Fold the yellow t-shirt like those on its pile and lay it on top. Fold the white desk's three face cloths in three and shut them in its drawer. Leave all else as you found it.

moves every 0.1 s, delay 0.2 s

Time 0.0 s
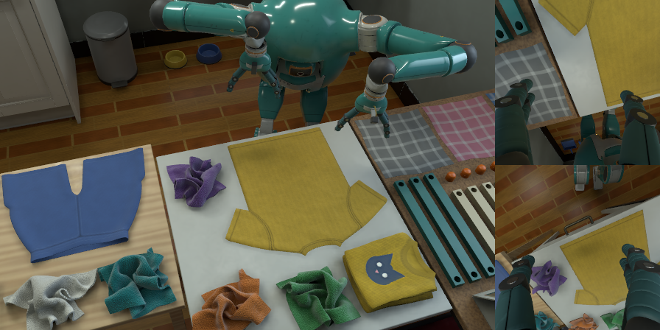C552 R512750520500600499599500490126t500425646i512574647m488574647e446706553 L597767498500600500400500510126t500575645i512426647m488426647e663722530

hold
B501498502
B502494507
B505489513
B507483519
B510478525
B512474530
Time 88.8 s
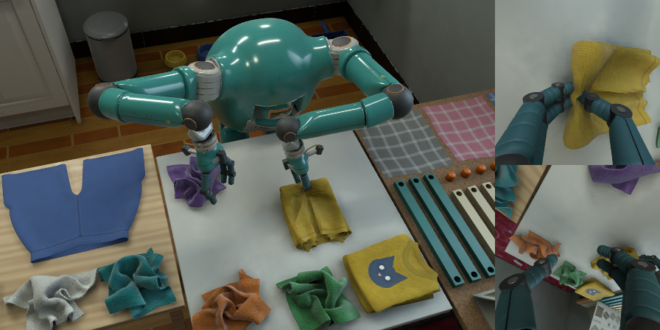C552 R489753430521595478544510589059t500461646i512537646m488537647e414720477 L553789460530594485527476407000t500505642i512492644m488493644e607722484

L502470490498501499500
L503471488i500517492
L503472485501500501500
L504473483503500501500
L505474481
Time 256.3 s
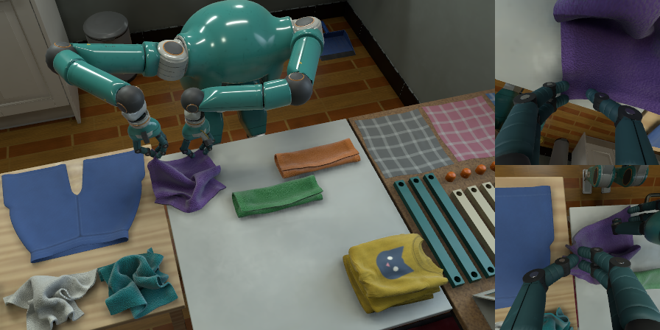C552 R438775478513599504595486527000t500493643i512508646m488508645e373724523 L468798498500600500417500444024t500521646i512480646m488480646e542734505

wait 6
L500501500
L500502500i500500501
hold
L500502500t500500499
hold
Li500502500m500501501
L500503500t500497499i500503499m500502499
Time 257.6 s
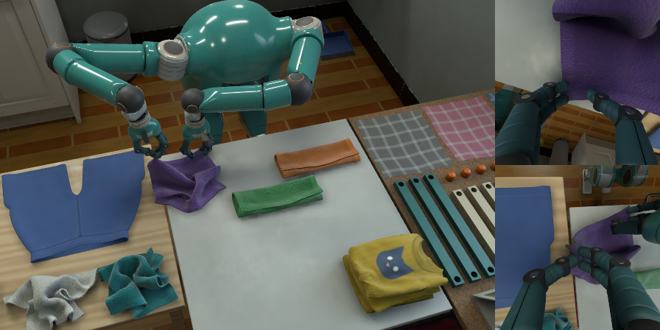C552 R438775478513599504595486527000t500493643i512508646m488508645e373724523 L468798498500600500417500444024t500521645i512480647m488480647e542734505

Lt500491498i500508498m500506498
L499502499t500486495i500511496m500510496
L498502499t500487496i500510497m500510497
Lt500491497i500508498m500508498
L499501499t500495499i500506499m500505499
L499501499t500495499m500505500
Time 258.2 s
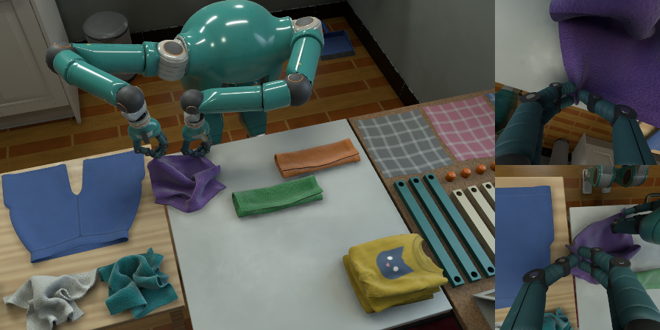C552 R438775478513599504595486527000t500493643i512508646m488508645e373724523 L468799497500600500417500444001t500508641i512490644m488489643e541735505

L498502499t500494498i500506498m500505499
Lt500493498i500507498m500506499
L499502499m500506498
L499502498t500493497m500507498
L498503498t500492497i500508498
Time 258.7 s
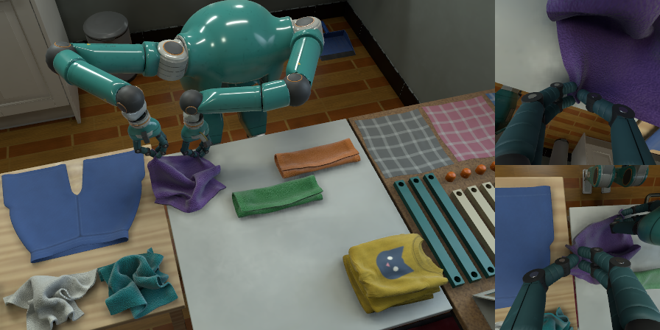C552 R438775478513599504595486527000t500493643i512508646m488508645e373724523 L467799497500600500417500444000t500508642i512491644m488490644e541735506

hold
L499502499m500507498
Li500509497
Lt500491496m500508497
hold
hold
L499502499
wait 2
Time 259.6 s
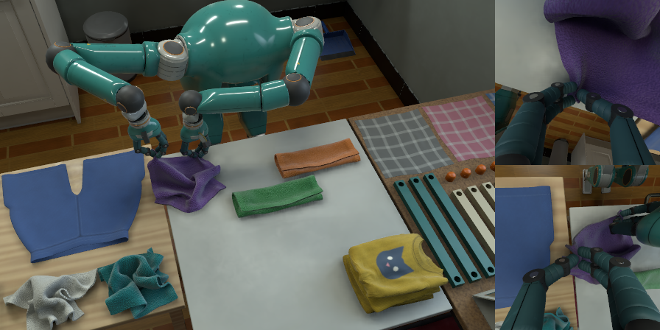C552 R438775478513599504595486527000t500493643i512508646m488508645e373724523 L467799497500600500417500444000t500508643i512491645m488490645e540735506

L500502500
R500499500 L502499500500501500500
R500497500 L504495500499502500500
R500495500499500500500 L507489500499502500500m500508497
R500493501 L509483501499503501500
R501492502499500500500 L511480501499504501500
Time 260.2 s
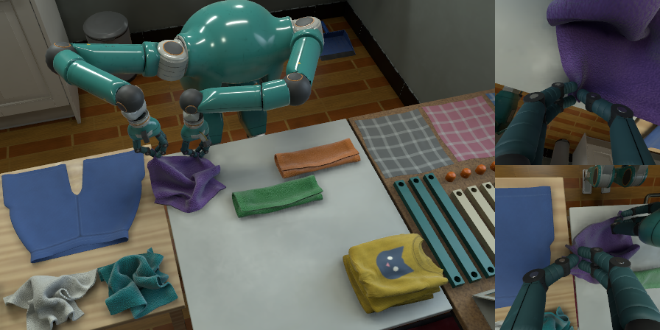C552 R438774478513599504595486527000t500493643i512508646m488508645e373724523 L468797497500600499416499446000t500508643i512492645m488491645e541734506

R501491501498500500500 L512478500499504501500i500509497
R501490501 L513477500499505500500
R501489501499500500500 L513476500499505500500
R501489501499500501500 L512476499499504501500i500509496
R502489501499500501500 L513477498498504500500
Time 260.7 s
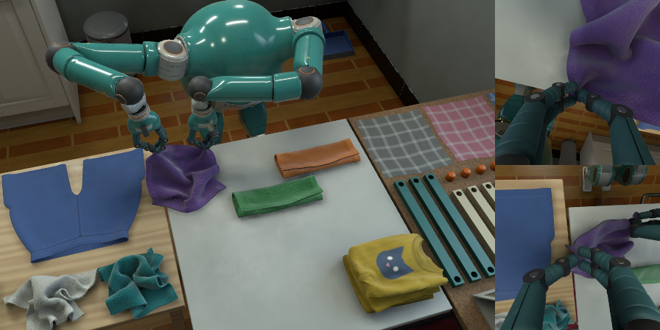C552 R438768478513599501595487527000t500493643i512508646m488508645e373724524 L475784497498600497412497453000t500508643i512492646m488492645e550727506

R503488501499500500500 L514477498499504500500
R504487501498500500500 L513477498499504500500
R505487500 L513477496499503500500
R507488500499500501500 L513478496499503500500
R509488499499500501500 L514478496499503499500
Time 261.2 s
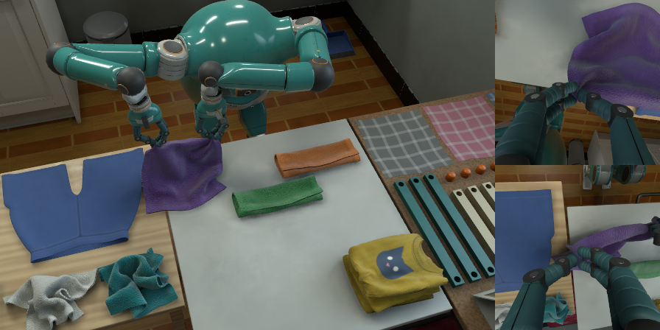C552 R440762479512599498595489527000t500493643i512508646m488508645e374724523 L481773496497600494409495459000t500508643i512492646m488492645e556721507

R511486499499500501500 L514478496499503499500
R511486500499500501500 L513478496499503500500
R511486500498500501500 L514478496498503500500
R512485500498500501500 L514477496498503500500
R512485500499500501500 L513477497499503500500
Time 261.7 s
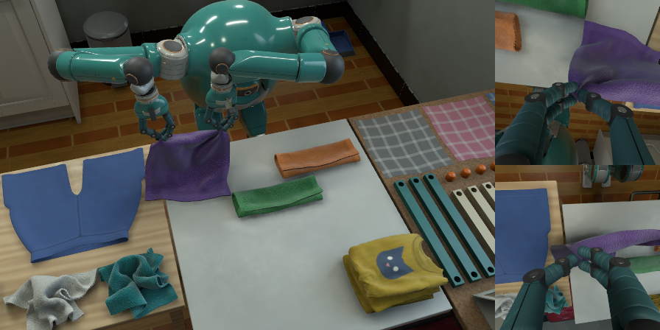C552 R446754479511599496596491528000t500493643i512508646m488508645e378723514 L490759494497600492406495465000t500508643i512492646m488492645e563715509

R512484500499500501500 L514478497499503499500
R511483500499500501500 L513478497499503499500
R510483500499500501500 L513477498
R511482501 L513477499500501500500
R511481502500500501500 L513477500500501499500
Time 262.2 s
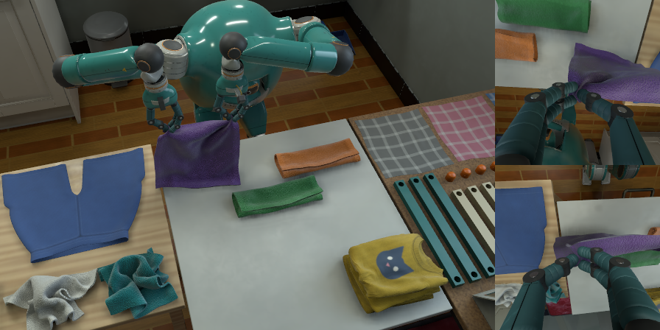C552 R452746479509599494596493528000t500493643i512508646m488508645e383722507 L497748493498599490405495470000t500508643i512492646m488492645e568711512

R511480503e515490487 L513477501500501499500
R512479503499500501500e515488489 L513477502500501499500
R512479503499500501500e516487490 L514478503500501499500
R511480503500500501500e514485494 L512480503
R509482503500500501500e510483500 L510483502500501500500e506490507
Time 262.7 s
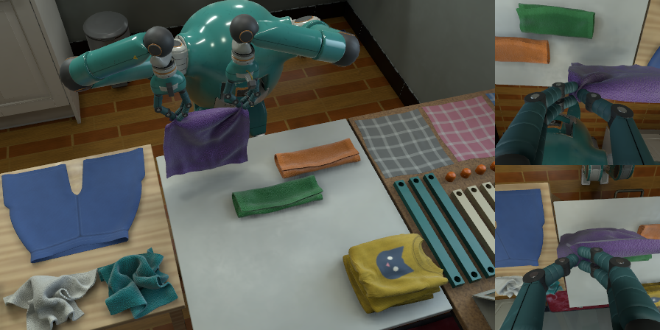C552 R458735480507599493596495527000t500493643i512508646m488508645e391717500 L504735494499600490404496472000t500508643i512492646m488492645e571705515

R507486503e507485502 L507487502e505489508
R504491502e505490502 L505491502e503491506
R502496500 L503495501500500499500e501494504
hold
hold
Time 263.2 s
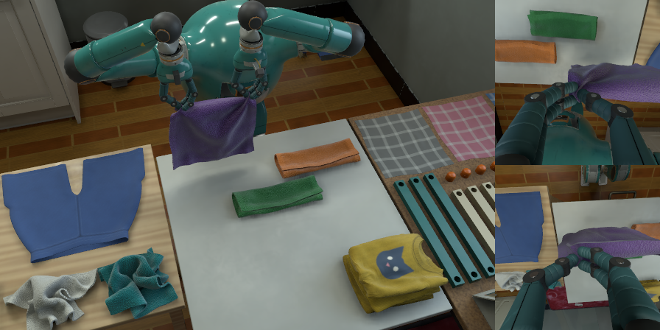C552 R462727482506600493596496527000t500493643i512508646m488508645e396709499 L508727495499600490404496473000t500508643i512492646m488492645e574699519

hold
hold
hold
hold
hold
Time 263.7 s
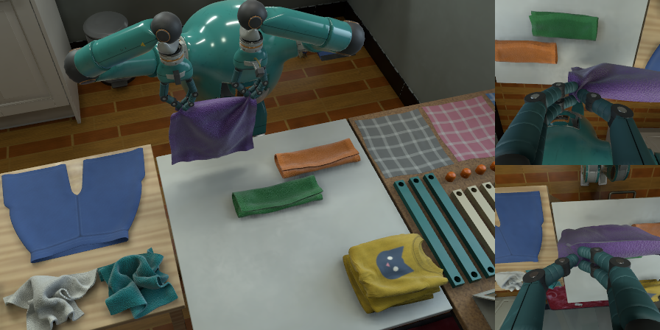C552 R462727482506600493596496527000t500493643i512508646m488508645e396709499 L508727495499600490404497473000t500508643i512492646m488492645e574699520

hold
hold
hold
hold
hold
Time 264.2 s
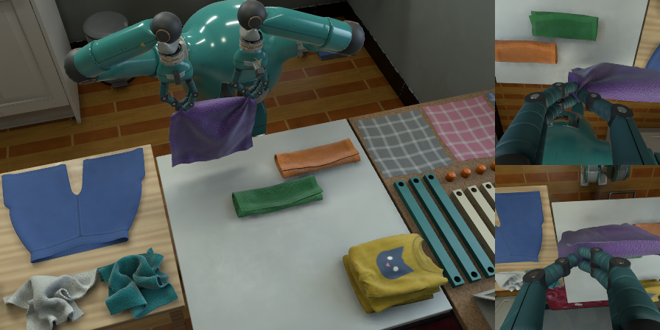C552 R462727482506600493596496527000t500493643i512508646m488508645e396709499 L508727495499600490404497473000t500508643i512492646m488492645e574699519

hold
hold
hold
hold
hold
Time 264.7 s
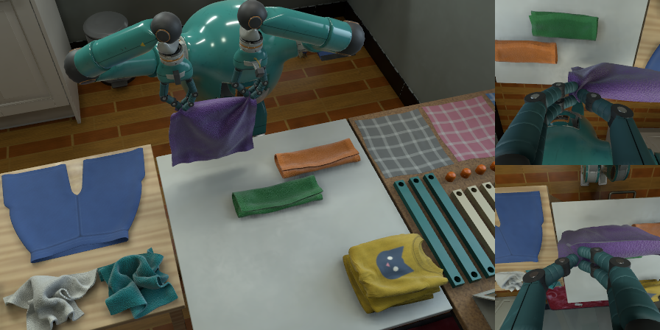C552 R462727482506600493596496527000t500493643i512508646m488508645e396709499 L508727495499600490404497473000t500508643i512492646m488492645e574699519

hold
R498500507500500501500 L498501506
R496501514 L496502513501500500500
R494503521501500501500 L495502520
R493505525 L494504525501500500500
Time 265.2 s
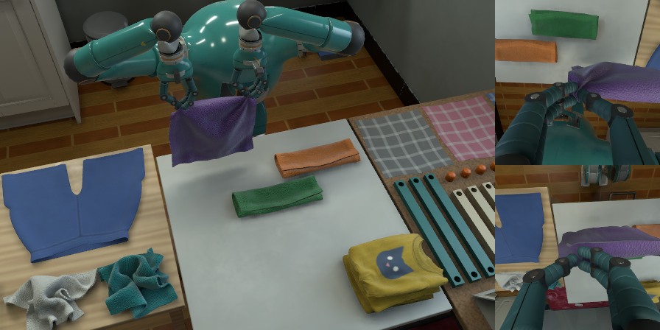C552 R461728485505600493596497527000t500493643i512508646m488508645e395710500 L508728498499600491404497473000t500508643i512492646m488492645e574699520

R493507526501500501500 L494507527502500499500
R493509526501500502500 L493509526
R494511522502500502500 L494511521502500500500
R496512517502500502500 L496512516503500500500
R497513511502500502500 L497513511503500499500
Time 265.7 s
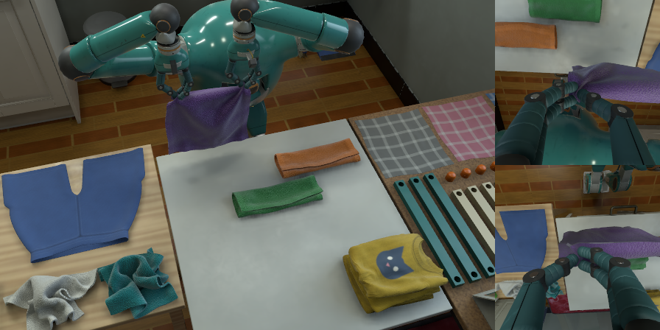C552 R457731497503600494596499527000t500493643i512508646m488508645e391711503 L504731510500600493404498473000t500508643i512492646m488492645e573698520

R498514506 L498514507
R500516500502500501500 L500516500502500500500
R501518494503500501500 L502518494503500501500
R503519488503500501500 L503519488503500501500
R504519485502500500500 L504519485502500500500
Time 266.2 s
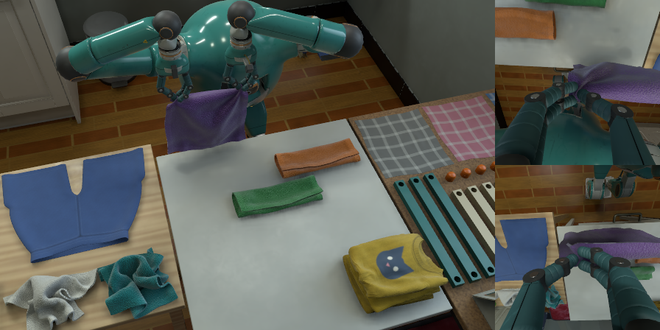C552 R456739501500600497596501527000t500493643i512508646m488508645e388713505 L503739514500600497404500473000t500508643i512492646m488492645e573701518

R504519483e499503499 L504519483501500501500
R504517483 L504517483
R504515483500500499500 L505515483500500501500
R505515481 L505514481
R505514480500500499500 L505514480500500501500
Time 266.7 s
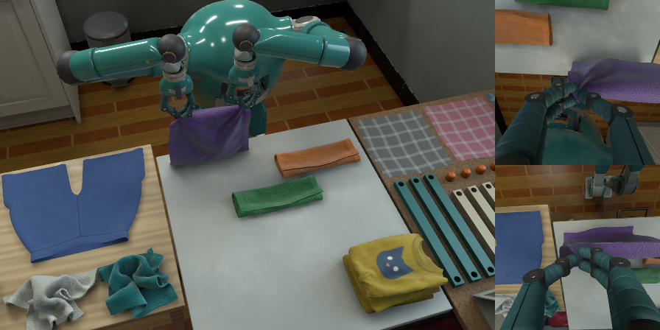C552 R458749492500600500596500527000t500493643i512508646m488508645e388715503 L505749505499600500404499473000t500508643i512492646m488492645e577709515

R505513480500500498500 L505514480
R504514481 L505514481499500501500
R504514481500500499500 L504514482499500502500e506507499
R505514481 L504514482e505509498
R505515482500500499500 L505514481e504511497
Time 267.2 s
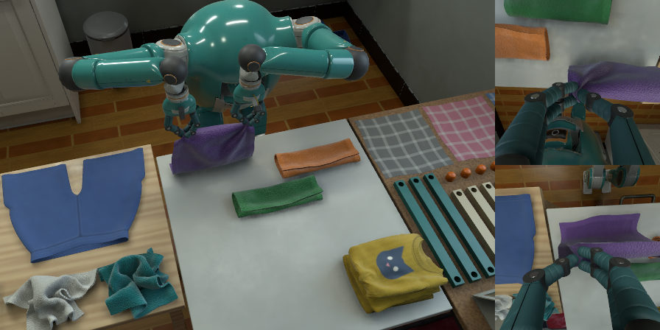C552 R461757482502600501596498527000t500493643i512508646m488508645e390718500 L508757495497600500404497473000t500508643i512492646m488492645e580715512

R504516483 L504515482499500501500e503510497
R504516482500500499500 L504516482
R504516482500500499500 L505516483499500501500
R504516483 L504516483
R504515483500500499500 L504515483500500501500
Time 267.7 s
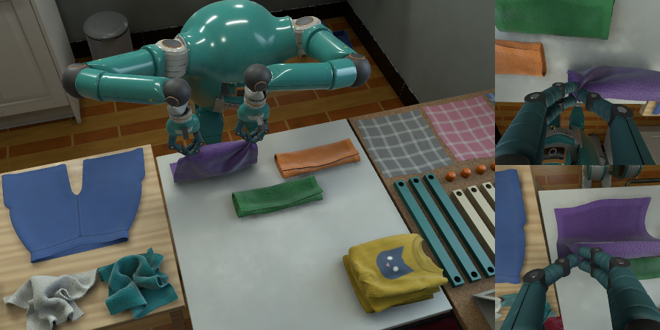C552 R464767471504600502596496527000t500493643i512508646m488508645e393721496 L511767484495600499404495473000t500508643i512492646m488492645e582722511

R504515483500500498500 L504516483500500501500
R504515484 L504515485
R504513487 L503513487499500501500
R503509491e503500497 L502509490
R501506493 L502506493
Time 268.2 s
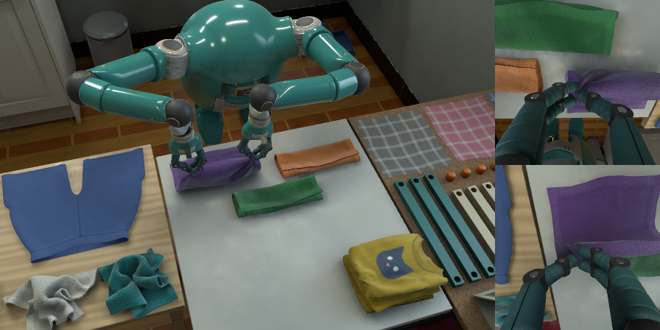C552 R467775463506600502596494527000t500493643i512508646m488508645e395724493 L513774476494600499404494473000t500508643i512493646m488492645e583727509

hold
R500501499
hold
L500500500
R500500500500500499500
R500502499 L500502499
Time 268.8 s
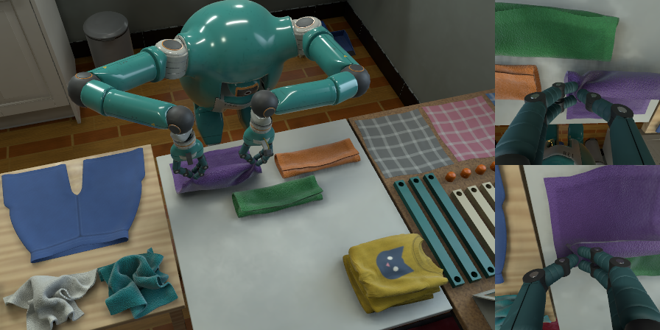C552 R467777460506600502596494527000t500493643i512508646m488508645e396724491 L514776473493600498404493473000t500508643i512493646m488492645e583729509

R500505497 L499505499
R499508495 L499508499
R498510495 L498510499
R498512497 L498512499
R498514498 L498513501
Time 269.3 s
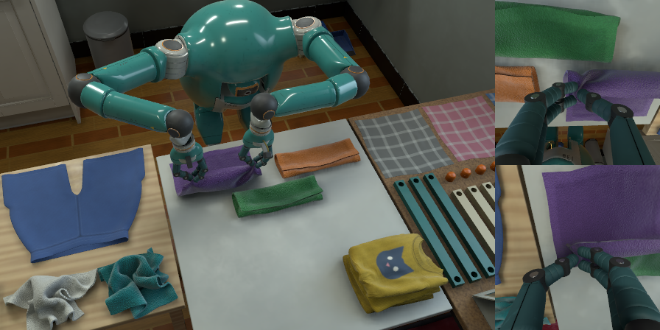C552 R467780458507600502596493527000t500493643i512508646m488508645e396725491 L514780473493600498404493473000t500508643i512493646m488492645e583730509

R497515500 L497514504
R496514503500500499500 L496513506
R496513505 L496512509
R495512506 L495512511
R495511507 L496511512
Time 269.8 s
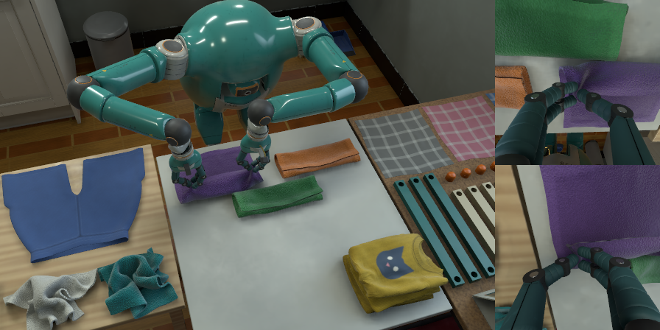C552 R465787459507600502596492527000t500493643i512508646m488508645e395727492 L512786475493600498404493473000t500508643i512493646m488492645e582733508

R496510508 L496510512
R497508509 L497507511
R497507509 L497506510
R498505507 L498504508
R498503505 L498503506
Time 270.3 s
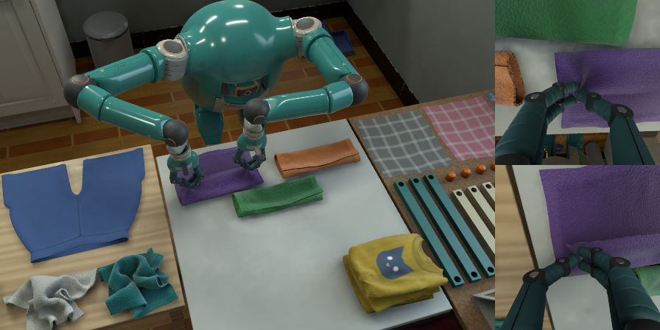C552 R463793464507600502596492528000t500493643i512508646m488508645e391729494 L509792481493600498404493473000t500508643i512493646m488492645e583736508

R499501503
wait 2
Ri500491496m500491497
Rt500504498i500497498m500497499 L500500501t500497498i500503498m500502499
R499499500t500491501i500508500m500508501 L500499501t500508501i500491500m500491501
Rt500483502i500515501m500516501 Lt500516502i500484501m500484502
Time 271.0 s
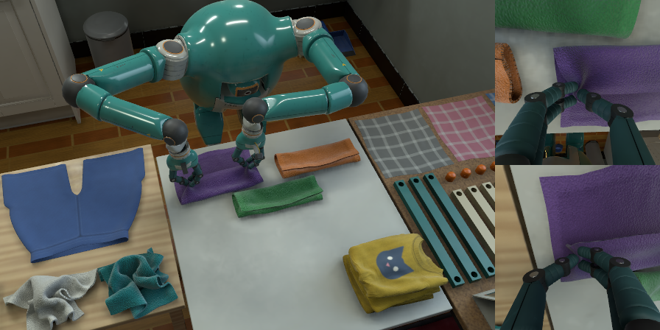C552 R463794465507600502596492528000t500493643i512508646m488508645e390729495 L509792483493600498404493473000t500508643i512492646m488492645e583737508

Rt500481502i500516501m500516501 Lt500517503i500484502m500484502
Rt500489501i500510501 Lt500511501m500490501
hold
Rm500501500 Lt500501500m500499500
hold
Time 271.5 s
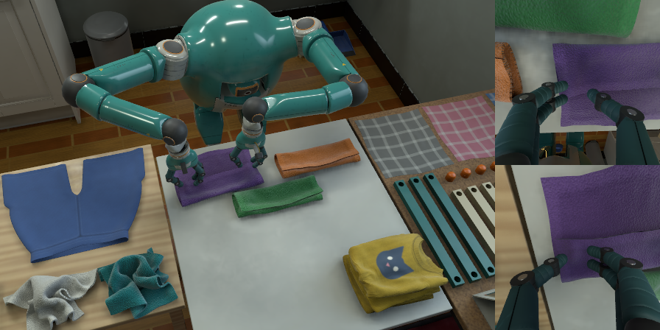C552 R462793465507600502596492528032t500475645i512524647m488524647e390729495 L509792483493600498404493473032t500525645i512476647m488476647e583737508

hold
R500500501 L501500501
R499499501 L501499501
hold
L500499501
R500499500
R499499501 L501499501
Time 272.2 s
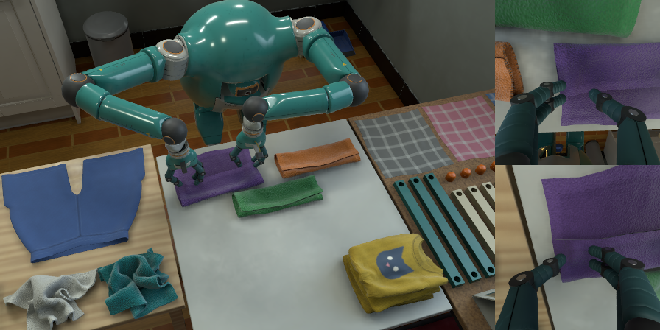C552 R462793465507600502596492528033t500474645i512524647m488525647e390729496 L509792483493600498404493473033t500526646i512476647m488475647e583736508

hold
hold
R500499500 L500499500
hold
hold
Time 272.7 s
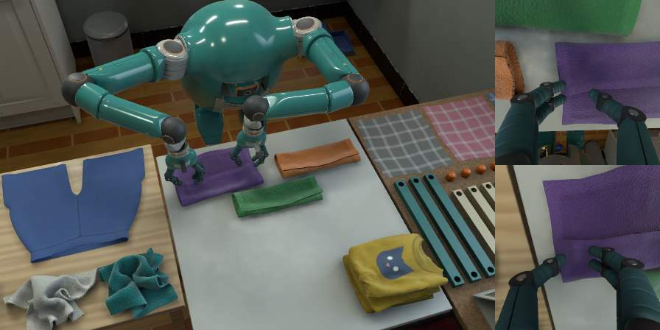C552 R462793466507600502596492528033t500474645i512524647m488525647e390729496 L509791484493600498404493473033t500526646i512476647m488475647e584736508

hold
R499497501500498501500 L500498501501498499500
R498494502499495502500 L500495503501495499500
R498491503499491502500 L500491504501492498500
R497488504499489503500t500503500i500497500m500497500 L501488504501489497500t500497500i500503500m500503500
R496489505498486504500t500504499i500496499m500497499 L500489506501486496500t500496499i500504499m500503499
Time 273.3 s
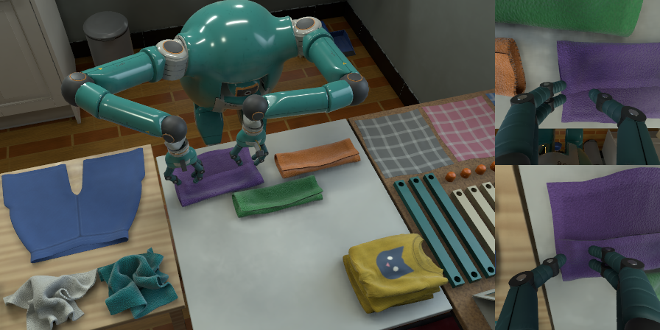C552 R461791466506600502595494531033t500474645i512524647m488525647e390728496 L509790484494600499405494469033t500526646i512475647m488475647e583735508

R496492506498484504500t500503500i500498500m500497500 L500492507502484496500t500497500i500503500m500503500e494487501
R497495506499483503500t500505499i500496499m500496499e500495502 L500495507501483497500t500495499i500504499m500504499
R497498506500483501500t500499500i500499500m500501500 L499498507500483499500t500500501i500501500m500501500
R496500507500483500500t500499500i500501500m500500501 L499500507500483500500t500501500
R496501508501483500500m500501501 L500500507501482500500i500499500
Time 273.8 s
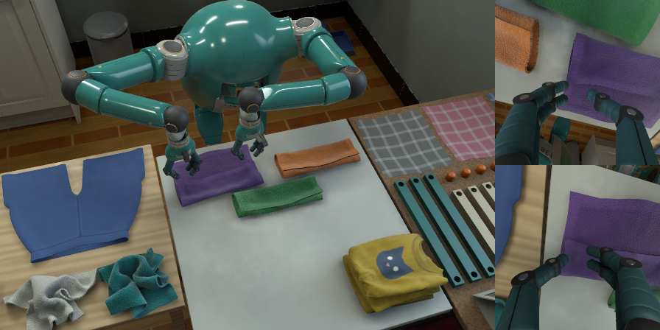C552 R459786469500600499583501555025t500479645i512521646m488521646e390726497 L509785488500600500417500445025t500521645i512479647m488479646e580729508

R497500507501483500500i500501500 L499500507500482500500t500501500
R497500508500483500500 L499500507500483500500
R496500508500483500500 L499500507500483500500
R496500508500483500500 L498500508500483500500
R497501508500483500500 L498500508500483500500
